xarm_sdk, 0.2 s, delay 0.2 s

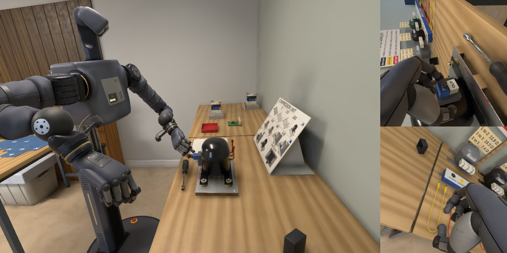R 427 -481 234, 0 0 -100, 100 0 0, 10, tips 17 29 106, 17 65 108, 6 43 75, -10 40 66, -22 39 60. L 448 27 108, 75 10 -65, -13 99 0, 23, tips 15 -19 124, 17 -71 124, 7 -43 74, -10 -40 66, -21 -39 59. Base. Camera 713 -805 538, -28 90 -32, 96 27 -8
right.set_servo_cartesian([426.6, -480.6, 234.3, -180.0, -0.1, 89.7])
right.set_gripper_position(89)
right.move_thumb(17.1, 28.9, 106.3)
right.move_index(17.5, 64.8, 107.8)
right.move_middle(6.3, 43.1, 74.7)
right.move_ring(-10.1, 40.2, 66.4)
right.move_little(-21.5, 38.9, 60.2)
left.set_servo_cartesian([448.4, 27.5, 107.8, -179.6, 49.3, -172.3])
left.set_gripper_position(203)
left.move_thumb(15.2, -19.2, 123.9)
left.move_index(17.3, -70.9, 124.2)
left.move_middle(6.5, -43.3, 74.1)
left.move_ring(-10.0, -39.9, 66.0)
left.move_little(-21.4, -38.8, 59.3)
base.move(0.0, 0.0, 0.0)

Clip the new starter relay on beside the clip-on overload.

right.set_servo_cartesian([430.0, -480.1, 233.0, -179.8, -0.1, 89.7])
right.set_gripper_position(91)
right.move_thumb(16.8, 28.7, 106.5)
right.move_index(17.1, 65.0, 107.9)
right.move_middle(6.3, 43.1, 74.8)
right.move_ring(-10.1, 40.2, 66.6)
right.move_little(-21.1, 39.0, 60.6)
left.set_servo_cartesian([466.4, 32.9, 106.9, -180.1, 49.9, -171.6])
left.set_gripper_position(232)
left.move_thumb(15.3, -19.1, 123.9)
left.move_index(12.9, -78.7, 126.2)
left.move_middle(6.5, -43.3, 74.2)
left.move_ring(-10.0, -39.8, 66.0)
left.move_little(-21.3, -38.8, 58.9)
